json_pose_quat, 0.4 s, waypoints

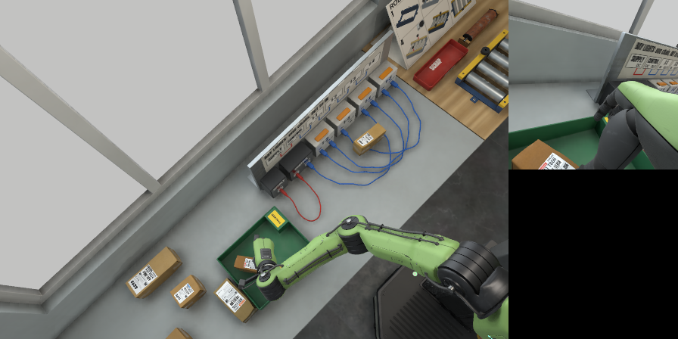R 379 -624 144, 11 -27 -95, -69 -71 12, 50, tips 15 2 124, 15 91 125, 7 44 74, -10 40 66. Base. Camera 385 -301 1621, -13 -34 -93, -72 68 -15
{"arm": {"position": [0.379, -0.624, 0.144], "rotation": [0.108, 0.920, -0.363, 0.105], "gripper": 0.050, "thumb": [0.015, 0.002, 0.124], "index": [0.015, 0.091, 0.125], "middle": [0.007, 0.044, 0.074], "ring": [-0.010, 0.040, 0.066]}, "base": [0.000, 0.000, 0.000]}

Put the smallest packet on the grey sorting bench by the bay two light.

{"arm": {"position": [0.378, -0.624, 0.145], "rotation": [0.108, 0.919, -0.363, 0.106], "thumb": [0.015, 0.002, 0.125], "middle": [0.007, 0.044, 0.073], "ring": [-0.010, 0.040, 0.065]}, "base": [0.035, 0.000, -0.001]}
